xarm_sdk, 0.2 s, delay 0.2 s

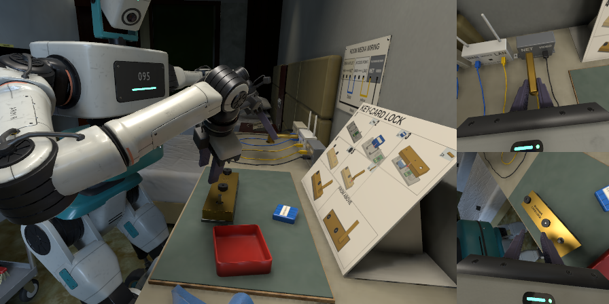R 361 -48 104, -33 49 -80, 69 -46 -56, 42. L 435 401 104, 55 15 -82, 26 -97 0, 21. Base. Camera 609 -606 344, -32 90 -30, 94 35 4
right.set_servo_cartesian([360.5, -47.6, 104.1, -145.0, -10.8, 49.1])
right.set_gripper_position(282)
left.set_servo_cartesian([434.7, 401.4, 104.0, 179.9, -34.7, 15.1])
left.set_gripper_position(142)
base.move(0.0, 0.0, 0.0)

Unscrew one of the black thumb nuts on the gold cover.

right.set_servo_cartesian([368.6, -25.7, 107.4, -161.3, -2.9, 49.6])
left.set_servo_cartesian([434.6, 401.3, 104.3, 179.8, -34.7, 15.1])
left.set_gripper_position(76)
base.move(-0.1, 0.0, 0.0)
